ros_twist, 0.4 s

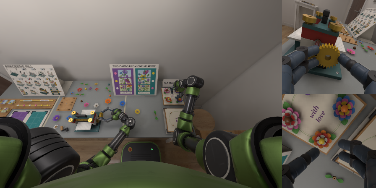R 525 -284 132, 0 0 -100, -76 -65 0, 31, tips 0 -25 145, 12 24 147, -12 23 146. L 362 302 90, 0 99 -11, 98 2 19, 29, tips 0 23 144, 12 -24 146, -12 -23 146. Base. Head 0 57. Camera 102 0 801, 54 0 -84, 0 -100 0

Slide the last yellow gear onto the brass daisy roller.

right_twist: {linear: {x: 0.000, y: 0.000, z: 0.000}, angular: {x: 0.00, y: 0.00, z: 0.00}}
right_gripper: {position: 0.031}
right_thumb: {thumb_x: 0.000, thumb_y: 0.000, thumb_z: 0.000}
right_index: {index_x: 0.000, index_y: 0.000, index_z: 0.000}
right_middle: {middle_x: 0.000, middle_y: 0.000, middle_z: 0.000}
left_twist: {linear: {x: -0.027, y: -0.007, z: 0.000}, angular: {x: 0.12, y: 0.05, z: -0.02}}
left_gripper: {position: 0.014}
left_thumb: {thumb_x: 0.000, thumb_y: 0.000, thumb_z: 0.000}
left_index: {index_x: 0.000, index_y: 0.000, index_z: 0.000}
left_middle: {middle_x: 0.000, middle_y: 0.000, middle_z: 0.000}
cmd_vel: {linear: {x: 0.000, y: 0.000}, angular: {z: 0.000}}
head: {pan: 0.00, tilt: 0.00}
